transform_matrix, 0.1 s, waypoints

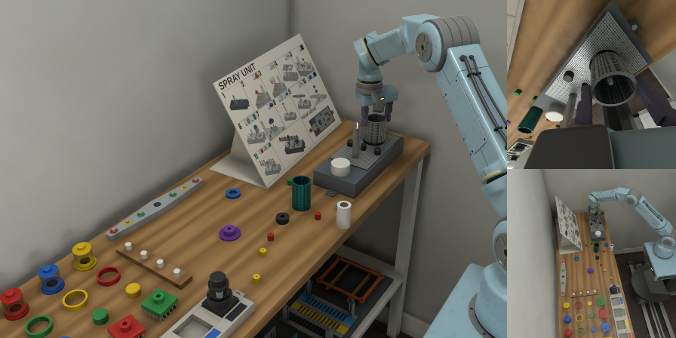R 571 -383 115, 1 -1 -100, -57 -82 0, 56. Base. Camera -19 835 807, 53 -66 -53, -79 -61 -4
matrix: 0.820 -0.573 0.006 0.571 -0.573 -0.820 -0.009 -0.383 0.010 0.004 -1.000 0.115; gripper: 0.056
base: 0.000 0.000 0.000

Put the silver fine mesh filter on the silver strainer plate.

matrix: 0.810 -0.586 0.007 0.570 -0.586 -0.810 -0.010 -0.383 0.011 0.004 -1.000 0.089; gripper: 0.053
